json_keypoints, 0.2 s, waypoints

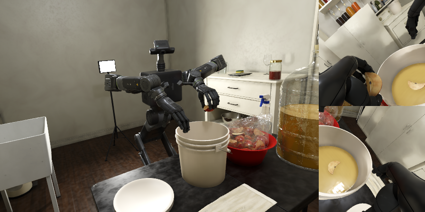R 643 -304 287, 0 0 -100, 90 44 0, 96, tips 15 -12 123, 21 105 124, 4 106 125, -13 106 121, -28 104 102. L 597 -71 317, 39 -8 -92, -90 19 -40, 47, tips 15 -16 124, 21 -77 125, 4 -79 125, -12 -72 122, -27 -74 109. Camera 1332 -743 595, -85 46 -25, 49 87 -8
{"right": {"points": [642.5, -304.5, 406.6, 590.8, -329.7, 286.3, 695.1, -279.0, 286.8], "thumb": [15.4, -12.2, 122.6], "index": [21.3, 105.4, 124.3], "middle": [4.2, 106.4, 124.9], "ring": [-12.5, 106.4, 121.1], "little": [-28.0, 104.1, 102.0]}, "left": {"points": [549.8, -61.4, 426.6, 566.8, -64.3, 303.1, 627.2, -76.8, 330.1], "thumb": [15.1, -15.6, 124.0], "index": [20.7, -77.2, 125.4], "middle": [4.1, -78.8, 125.4], "ring": [-12.3, -72.0, 121.6], "little": [-27.4, -74.4, 109.2]}}

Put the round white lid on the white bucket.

{"right": {"points": [638.0, -347.6, 372.9, 583.0, -364.6, 252.7, 693.7, -329.9, 253.1], "thumb": [15.4, -11.9, 123.0], "index": [21.2, 105.4, 124.4], "middle": [4.2, 105.7, 125.3], "ring": [-12.5, 106.5, 121.1], "little": [-27.9, 103.6, 102.4]}, "left": {"points": [575.7, -106.9, 426.8, 599.8, -111.5, 306.3, 647.6, -121.3, 328.1], "thumb": [15.5, -25.7, 123.0], "index": [20.8, -71.0, 125.0], "middle": [3.8, -73.0, 124.2], "ring": [-12.4, -72.0, 121.7], "little": [-27.2, -74.6, 109.2]}}
